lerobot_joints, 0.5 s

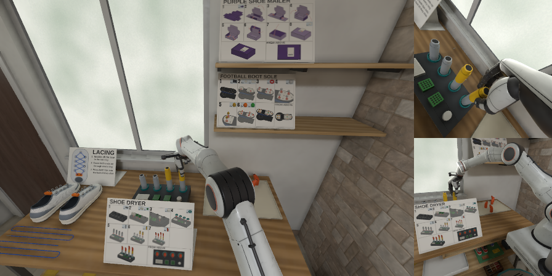R joints -28 45 62 -16 43 -5, 774 388 221, -1 -2 -100, 91 41 -2, 29, tips 21 40 177, 34 89 178, 10 91 178, -14 61 79, -32 60 72. Torso joints 538. Base. Camera 33 165 853, 89 7 -46, 8 -100 0
{"j1.pos": -27.8, "j2.pos": 45.0, "j3.pos": 62.3, "j4.pos": -15.7, "j5.pos": 43.0, "j6.pos": -4.8, "grip.pos": 21, "thumb_x.pos": 21.0, "thumb_y.pos": 39.7, "thumb_z.pos": 176.7, "index_x.pos": 33.6, "index_y.pos": 88.5, "index_z.pos": 177.9, "middle_x.pos": 9.5, "middle_y.pos": 90.9, "middle_z.pos": 177.8, "ring_x.pos": -14.3, "ring_y.pos": 60.8, "ring_z.pos": 79.0, "little_x.pos": -31.5, "little_y.pos": 60.0, "little_z.pos": 71.8, "t1.pos": 537.6, "forward.pos": 0.0, "left.pos": 0.0, "turn_left.pos": 0.0}

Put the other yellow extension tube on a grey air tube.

{"j1.pos": -27.5, "j2.pos": 43.1, "j3.pos": 59.5, "j4.pos": -16.5, "j5.pos": 48.7, "j6.pos": -7.5, "grip.pos": 31, "thumb_x.pos": 20.9, "thumb_y.pos": 32.1, "thumb_z.pos": 176.9, "index_x.pos": 33.7, "index_y.pos": 98.7, "index_z.pos": 178.0, "middle_x.pos": 9.5, "middle_y.pos": 99.9, "middle_z.pos": 178.0, "ring_x.pos": -14.3, "ring_y.pos": 58.8, "ring_z.pos": 82.0, "little_x.pos": -30.5, "little_y.pos": 58.0, "little_z.pos": 74.8, "t1.pos": 537.6, "forward.pos": 0.1, "left.pos": 0.2, "turn_left.pos": 0.0}
